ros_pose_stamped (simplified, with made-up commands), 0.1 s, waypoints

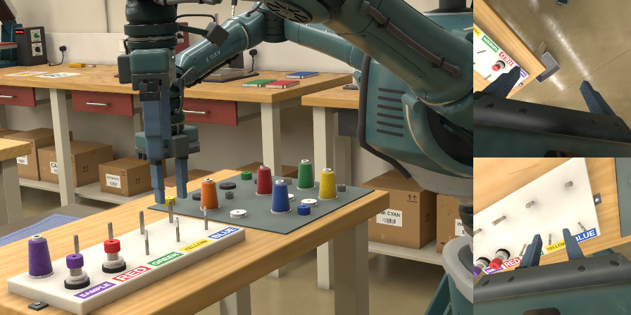R 475 -249 101, 0 1 -100, -76 -65 -1, 39. L 448 129 280, 0 0 -100, 0 100 0, 110. Base. Camera 339 1143 479, 1 -98 -22, -100 0 -5
right_pose: {position: {x: 0.4754, y: -0.2490, z: 0.1013}, orientation: {x: -0.908, y: 0.420, z: -0.001, w: 0.005}}
right_gripper: {position: 0.0387}
left_pose: {position: {x: 0.4481, y: 0.1295, z: 0.2797}, orientation: {x: 0.000, y: -1.000, z: 0.000, w: 0.000}}
left_gripper: {position: 0.1100}
base: {forward: 0.0000, left: 0.0000, turn_left: 0.000}

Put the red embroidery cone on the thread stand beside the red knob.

right_pose: {position: {x: 0.4272, y: -0.3359, z: 0.1004}, orientation: {x: -0.929, y: 0.371, z: 0.000, w: 0.002}}
right_gripper: {position: 0.0417}
left_pose: {position: {x: 0.4480, y: 0.1296, z: 0.2798}, orientation: {x: 0.000, y: -1.000, z: 0.000, w: 0.000}}
base: {forward: -0.0001, left: -0.0001, turn_left: 0.000}
